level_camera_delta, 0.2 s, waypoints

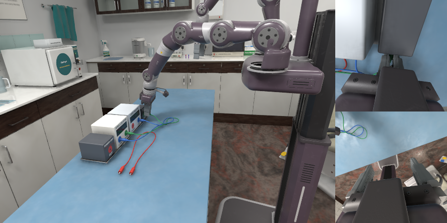R 166 150 1176, -6 100 3, 39 0 92, 94. L -127 431 1058, -16 97 16, 27 -11 96, 12. Base. Camera 482, -1 37 93, 100 4 0

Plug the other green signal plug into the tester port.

R500500499500500500500 L500500499500500501520
